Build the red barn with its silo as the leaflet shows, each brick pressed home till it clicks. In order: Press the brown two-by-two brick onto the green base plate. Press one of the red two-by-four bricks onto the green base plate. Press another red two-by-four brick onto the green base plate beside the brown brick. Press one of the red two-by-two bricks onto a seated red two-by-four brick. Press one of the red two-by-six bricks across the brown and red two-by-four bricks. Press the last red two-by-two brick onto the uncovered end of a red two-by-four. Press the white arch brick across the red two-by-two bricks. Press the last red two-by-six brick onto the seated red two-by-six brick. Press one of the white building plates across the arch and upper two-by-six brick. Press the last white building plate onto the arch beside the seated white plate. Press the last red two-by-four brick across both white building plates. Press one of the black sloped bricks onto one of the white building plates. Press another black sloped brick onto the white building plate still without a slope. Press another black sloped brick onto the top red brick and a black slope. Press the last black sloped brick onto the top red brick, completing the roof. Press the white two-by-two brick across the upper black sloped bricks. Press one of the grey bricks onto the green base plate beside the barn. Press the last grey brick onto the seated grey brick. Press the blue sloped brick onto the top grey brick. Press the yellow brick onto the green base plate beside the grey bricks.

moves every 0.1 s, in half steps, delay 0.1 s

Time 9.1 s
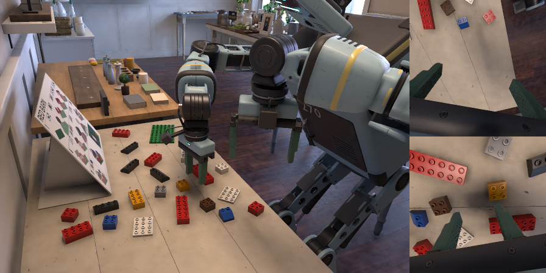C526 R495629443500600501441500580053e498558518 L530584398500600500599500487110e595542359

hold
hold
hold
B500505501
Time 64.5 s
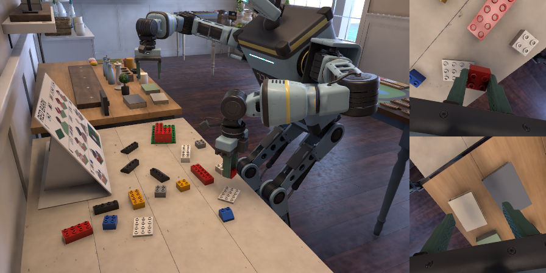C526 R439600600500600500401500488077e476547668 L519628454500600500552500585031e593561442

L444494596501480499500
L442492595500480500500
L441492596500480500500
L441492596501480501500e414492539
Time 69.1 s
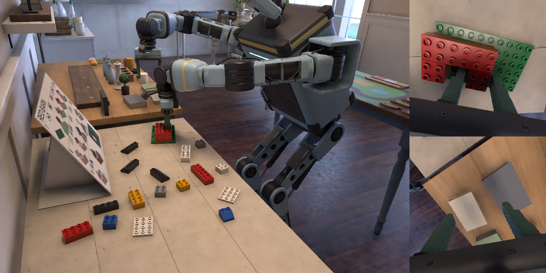C526 R439600600500600500401500488077e476546668 L464633541500600500488500599046e527566499

L500494500
L500472500
L501448499
L505430493
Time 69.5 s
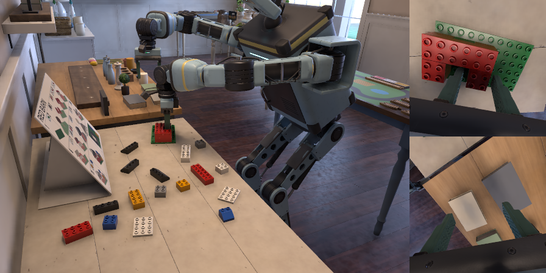C526 R438600600500600500401500488077e476546668 L464631541500600500488500599046e527565499

L508426482500502500500
L518446460
L530480441500504500540
L540508424501506499540
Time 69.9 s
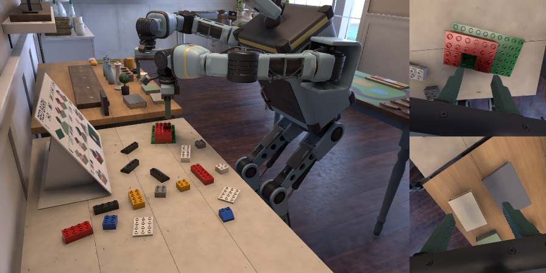C526 R438600600500600500401500488077e476546668 L466617537500600500489500599046e529558493

L543524416501506499540
L543532413500504500540
L543532413500504500532e548508430
L544532415500506500500e553504434
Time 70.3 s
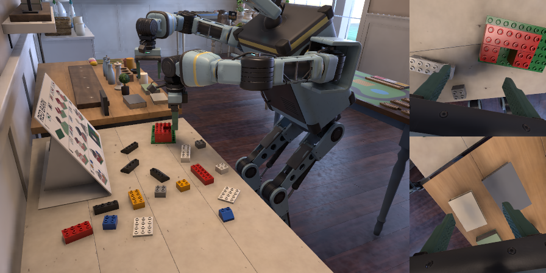C526 R438600600500600500401500488077e476546668 L475621519500600500493500600093e538559476

L541528420499506499500
L532522434500504500500
L524520452
L513510475500502500500
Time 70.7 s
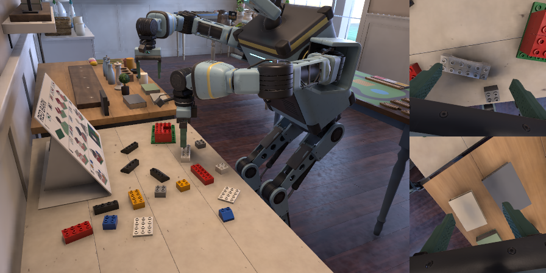C526 R439600600500600500401500488077e476546668 L483627503500600500497500600110e549561464

hold
hold
hold
L499518496
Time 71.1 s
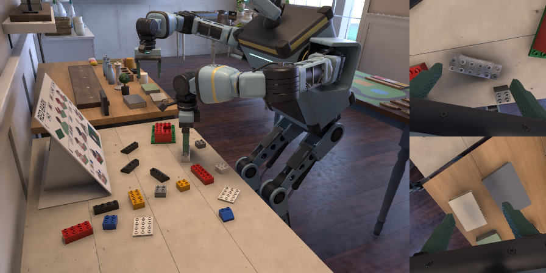C526 R438600600500600500401500488077e476546668 L485628499500600500498500600110e551561462

L498534491
L499542493
L499536496
L500528500
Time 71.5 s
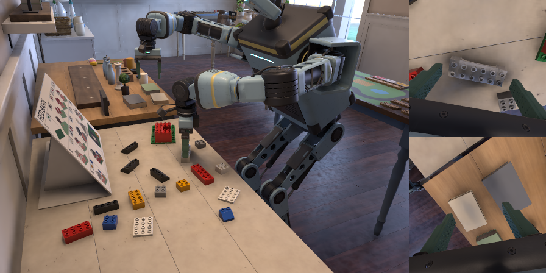C526 R438600600500600500401500488077e476546668 L485634498500600500498500600110e551564462

L500520500
L500510500
hold
hold
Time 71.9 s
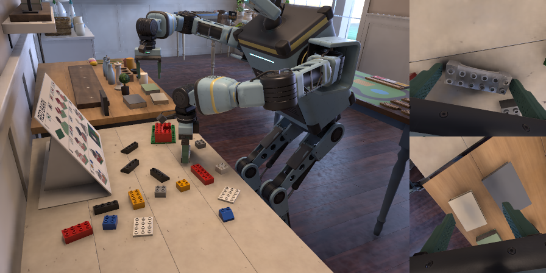C526 R438600600500600500401500488077e476546668 L485639498500600500498500600110e551567462

L500500500500500500460
L500500500500500500460
L500500500500500500460
L500500500500500500460
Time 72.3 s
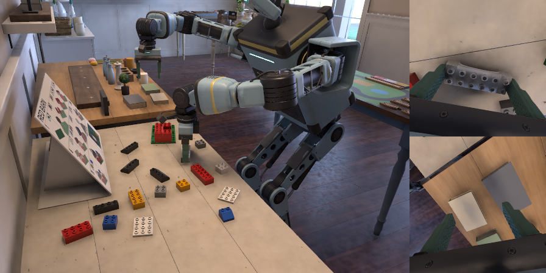C526 R438600600500600500401500488077e476546668 L485639498500600500498500600095e551567462

L500500500500500500490
L500500500500500500490
L500500500500500500490
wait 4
L500472500
L499444501
L495422507
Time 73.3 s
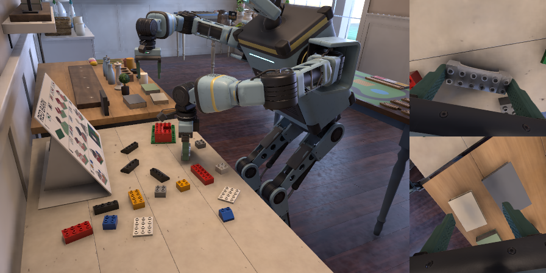C526 R438600600500600500401500488077e476546668 L485635498499600500498500600095e551566462

L490422519500498497500
L475440544
L462470566500496500500e452480548
L453496582
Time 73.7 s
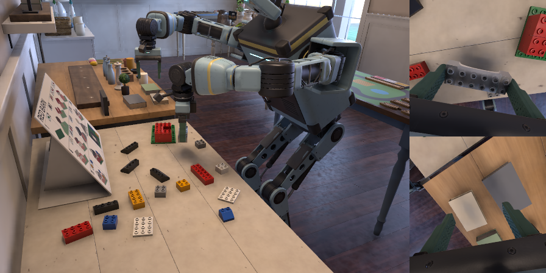C526 R439600600500600500401500488077e476546668 L481621505501600500496500600095e548559465

L449508586499496501500
L450514588500494500500
L452514584
L462512569501496501500
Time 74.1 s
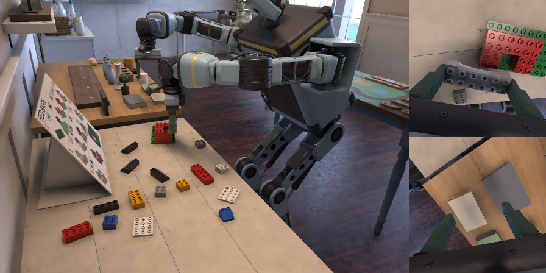C526 R438600600500600500401500488077e476546668 L470622523501600500493500600095e536559480

L473508551
L486502526
hold
L499500499
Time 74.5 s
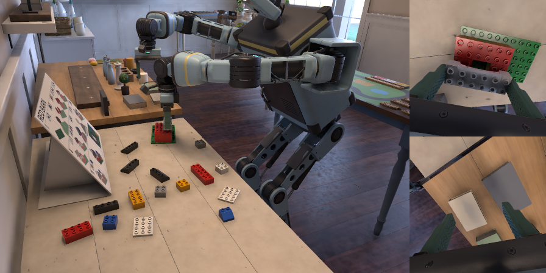C526 R438600600500600500401500488077e476546668 L466624532500600500491500600095e530561491

hold
L500502500
L497506503500498500500
L497510505499494501500
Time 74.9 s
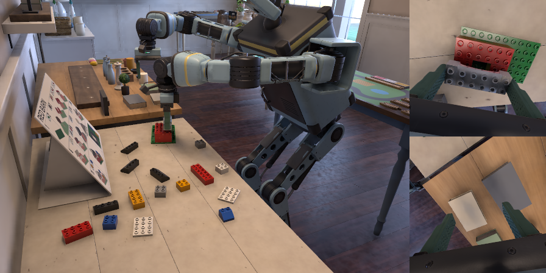C526 R438600600500600500401500488077e476546668 L465624532500600500491500600095e530561491

L497510505
L499510501
L500514500
L500518500
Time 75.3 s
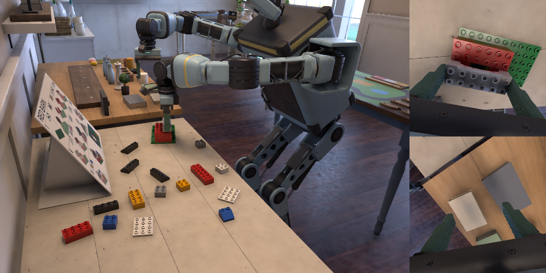C526 R438600600500600500401500488077e476546668 L465626533499600500489500599095e529562492

L500524500
L500534500
L500534500
L500536500
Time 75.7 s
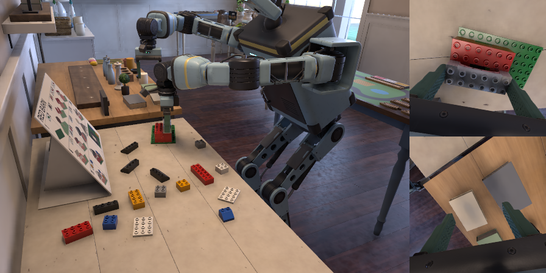C526 R439600600500600500401500488077e476546668 L465628533499600500489500599095e529563492

L500524500
L500510500
L500506500
hold
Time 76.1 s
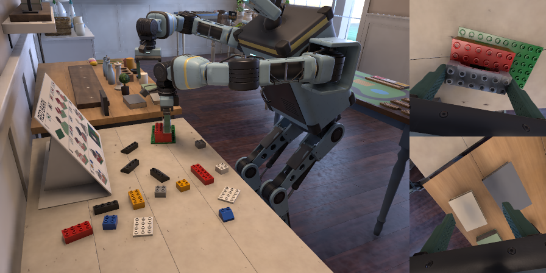C526 R439600600500600500401500488077e476547668 L465628533499600500489500599095e529563492

hold
L500506500500500500515
hold
hold
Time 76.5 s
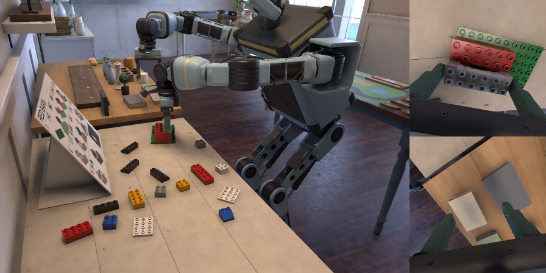C526 R438600600500600500401500488077e476547668 L465628533500600500489500599109e529564492

hold
L501484499
L503456495
L511440479500496500500
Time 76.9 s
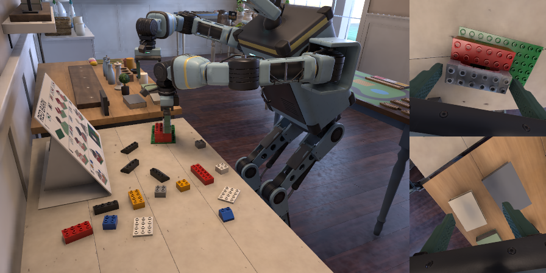C526 R438600600500600500401500488077e476546668 L465626533499600500489500599110e529563492

L522446456501492499500
L535472431501488499500
L546500410500484500500e550486421
L551516401500482500500e557498417
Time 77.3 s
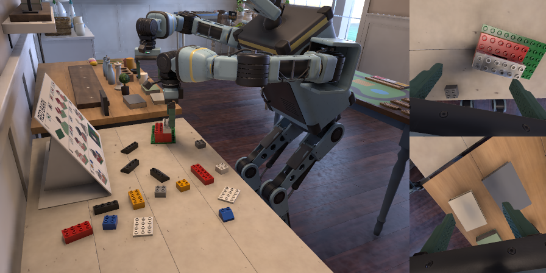C526 R438600600500600500401500488077e476546668 L471617522499600500482500598110e534557483

L552520399501482499500e559504423
L552522402500482497500
L551518401499482499500
L551522401500484500500
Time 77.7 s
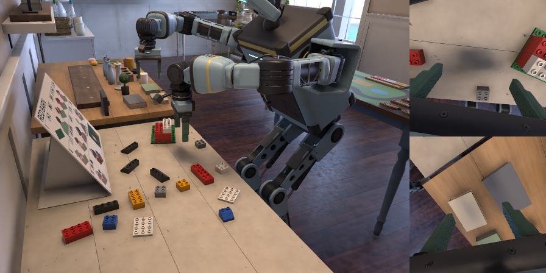C526 R438600600500600500401500488077e476547668 L482621500500600500468500595110e547557466

L551520401500484500500
L551520401499482499500
L551522404499482499500
L544520415500484500500
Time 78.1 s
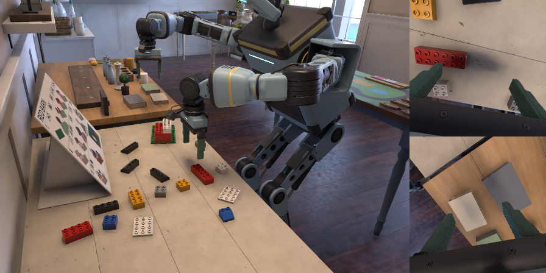C526 R438600600500600500401500488077e476547668 L493626479500600500457500590110e562560454

L535514431500488500500e545498478
L522508456500492500500e529496487
L510502481
hold
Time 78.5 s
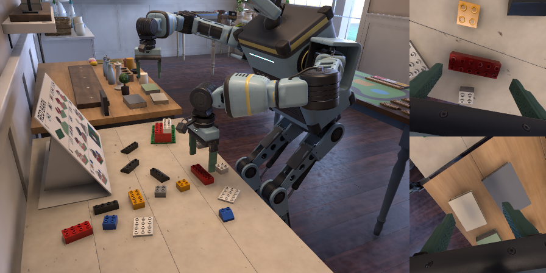C526 R439600600500600500401500488077e476546668 L500628466499600500449500586110e573560448

hold
L499500501
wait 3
L497500500
hold
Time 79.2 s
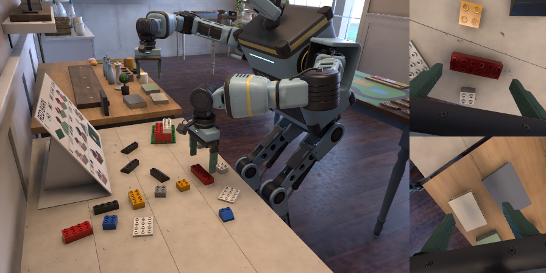C526 R438600600500600500401500488077e476547668 L500628466500600500449500586110e573561448

hold
hold
L502518496
L502536493
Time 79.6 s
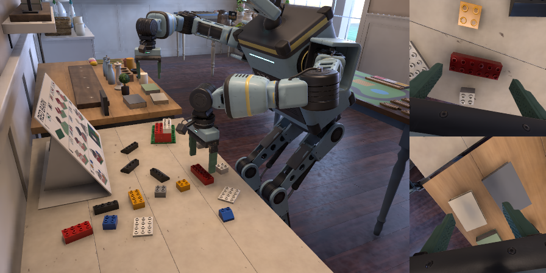C526 R438600600500600500401500488077e476547668 L499629466500600500449500586110e573561448

L502544493
L499536496
L500528500
L499518501
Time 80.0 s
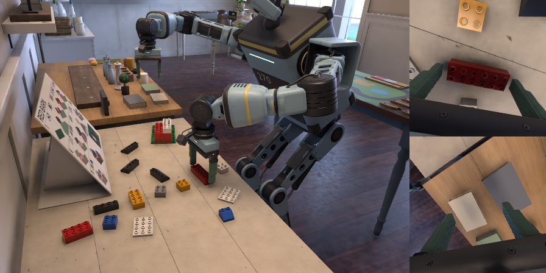C526 R438600600500600500401500488077e476547668 L499637465500600500449500586110e572565448

L500510500
hold
hold
L500500500500500500460
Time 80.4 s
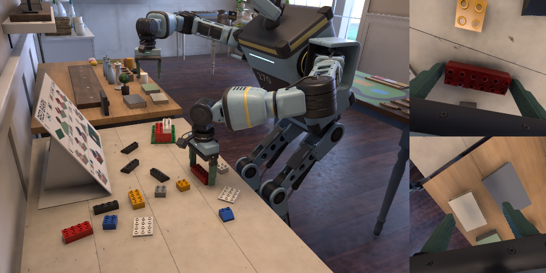C526 R438600600500600500401500488077e476547668 L499639465500600500449500586110e572566449

L500500500500500500460
L500500500500500500460
L500500500500500500490
L500500500500500500490
L500500500500500500490
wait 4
L499472501
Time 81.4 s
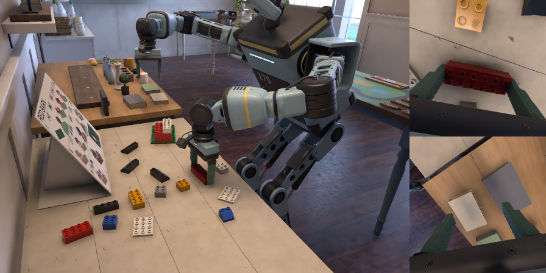C526 R438600600500600500401500488077e476547668 L499639465500600500449500586095e572566449

L494444508500502500500
L482430527500504500500
L467436551500508497500
L454454571500512497500e440472532
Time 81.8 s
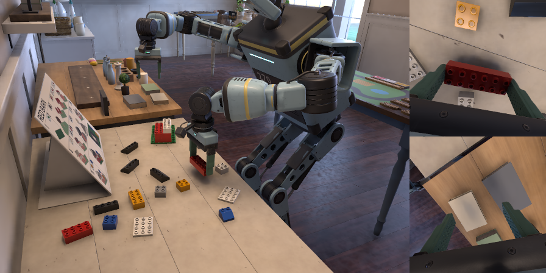C526 R439600600500600500401500488077e476547668 L498629467499600500451500587095e571562449

L444474585500514500500
L443484589500514500500
L443486592500516500500
L441488590500516500500
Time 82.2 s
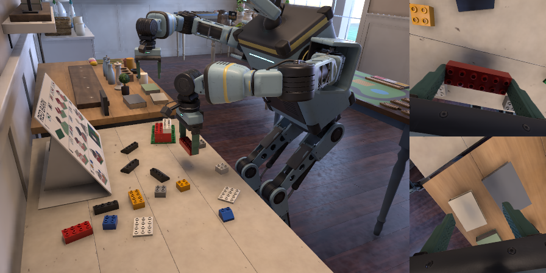C526 R438600600500600500401500488077e476546668 L487622484501600500459500591095e557558457

L441488590501514501500
L441488590500514503500
L443486589499516501500
L441486590500516500500
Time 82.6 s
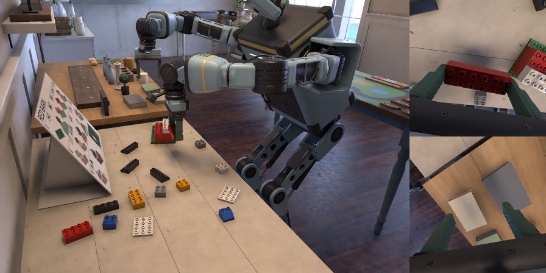C526 R438600600500600500401500488077e476546668 L474620504500600500470500595095e543558471

L443486589501514501500
L443490586500514503500
L448496579499514501500
L461512559500510500500
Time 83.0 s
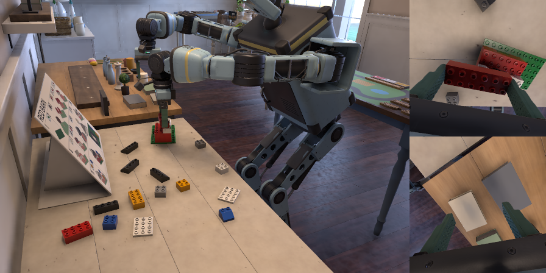C526 R438600600500600500401500488077e476546668 L461617523500600500481500598095e530558489

L477524534500506500500
L491520514
hold
L500500500
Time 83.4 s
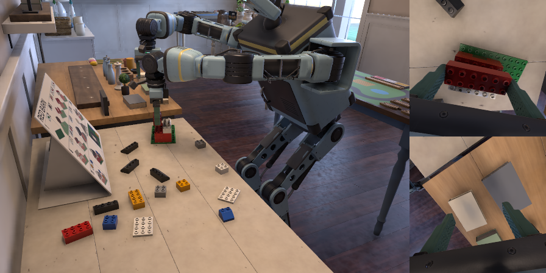C526 R438600600500600500401500488077e476546668 L456620531501600500486500599095e526561501

hold
L500502500
L501506501500504500500
L504512502499506501500
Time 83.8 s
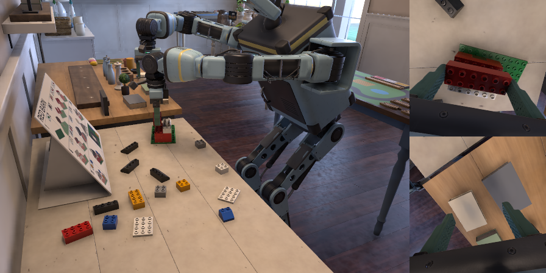C526 R438600600500600500401500488077e476546668 L456620532501600500486500599095e526561501

L503518500
L500524500
L503520500
L504514502
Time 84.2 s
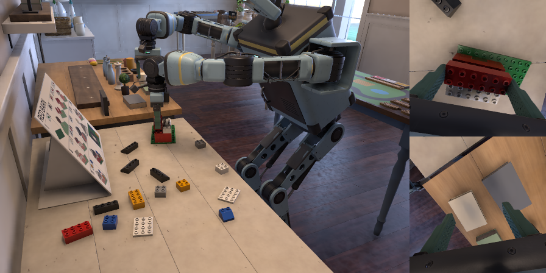C526 R438600600500600500401500488077e476546668 L456625532500600499489501599095e526563501

L503508500
L501508499
L500512500
L500518500
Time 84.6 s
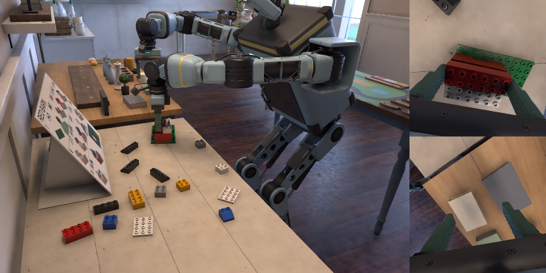C526 R438600600500600500401500488077e476546668 L457627532500600499489501599095e526564500

L500524500
L500534500
L500538500
L500536500
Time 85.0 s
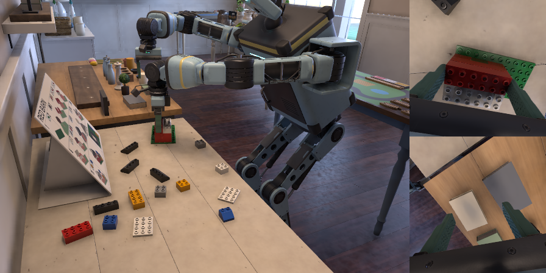C526 R439600600500600500401500488077e476546668 L457628532499600499489501599095e526565500

L500522500
L500508500
L500506500
L500504500
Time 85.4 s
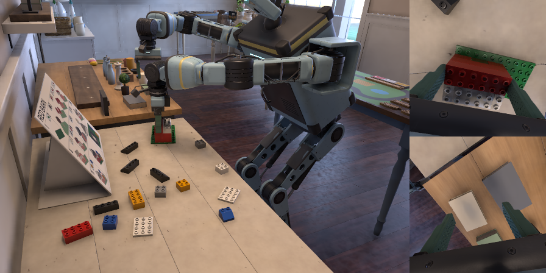C526 R439600600500600500401500488077e476547668 L457628532500600500489500599095e526565500

hold
hold
L500504500499500499515
hold
hold
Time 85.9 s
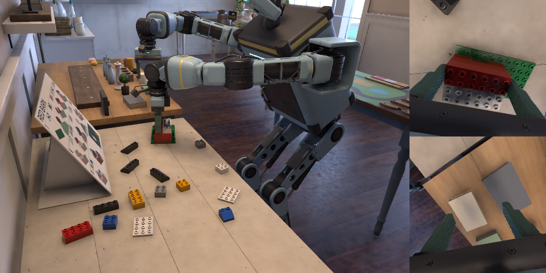C526 R439600600500600500401500488077e476546668 L457628532500600500489500599101e526565500

hold
L500494500
L503470497
L506446492500502500500
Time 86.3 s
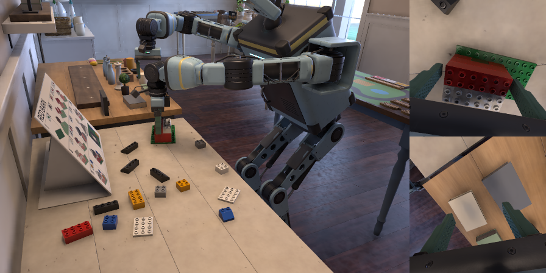C526 R438600600500600500401500488077e476546668 L457628532500600499489501599110e526565501

L520442469500504500500e515460457
L535454447500508500500e529462431
L551478425501512499500
L559500413501516499477
